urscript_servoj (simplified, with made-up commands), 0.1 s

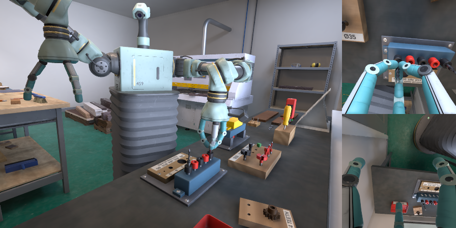R joints -17 133 15 118 -77 78 101, 381 -357 272, 0 0 -100, 0 100 0, 142, tips 0 -82 147, 71 41 147, -71 41 147. L joints 88 21 -92 86 -123 106 0, 531 74 111, -3 -1 -100, 85 -53 -2, 3, tips 0 7 145, 9 -5 146, -9 -6 146. Torso joints 399. Base. Camera 994 -314 345, -87 44 -22, 44 90 3
right: servoj([-0.3047, 2.3227, 0.2589, 2.0652, -1.3472, 1.3557, 1.7679])
right: rq_move(0)
right: set_thumb([0.000, -0.082, 0.147])
right: set_index([0.071, 0.041, 0.147])
right: set_middle([-0.071, 0.041, 0.147])
left: servoj([1.5410, 0.3630, -1.6019, 1.5077, -2.1520, 1.8506, -0.0026])
left: rq_move(249)
left: set_thumb([0.000, 0.007, 0.145])
left: set_index([0.009, -0.005, 0.146])
left: set_middle([-0.009, -0.006, 0.146])
set_torso([0.399])
set_base([0.000, 0.000, 0.0000])

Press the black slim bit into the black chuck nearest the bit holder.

right: servoj([-0.3068, 2.3237, 0.2599, 2.0635, -1.3465, 1.3556, 1.7674])
left: servoj([1.5303, 0.3622, -1.6050, 1.5075, -2.1573, 1.8429, 0.0023])
left: rq_move(254)
left: set_thumb([0.000, -0.003, 0.140])
left: set_index([-0.012, 0.003, 0.133])
left: set_middle([0.010, 0.003, 0.134])
set_base([0.000, 0.000, -0.0003])
